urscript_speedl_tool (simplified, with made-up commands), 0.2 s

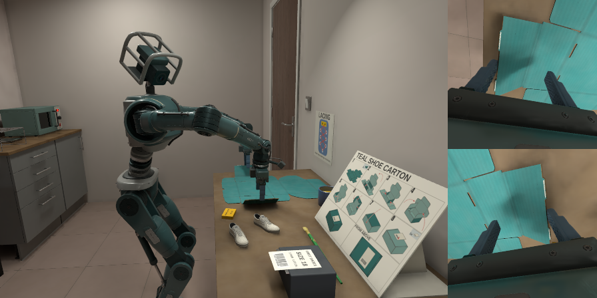R 142 443 1116, -1 99 13, 4 13 -99, 82. L 121 443 1546, 1 99 -13, 5 -13 -99, 82. Base. Camera 507, -1 22 98, 100 3 0

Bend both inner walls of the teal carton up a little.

right: speedl(in_tool([-0.001, -0.081, -0.054, 0.19, 0.00, 0.00]), a=5)
right: rq_move(70)
left: speedl(in_tool([0.000, 0.079, -0.053, -0.20, 0.00, -0.03]), a=5)
left: rq_move(70)
set_base([0.000, 0.000, 0.00])
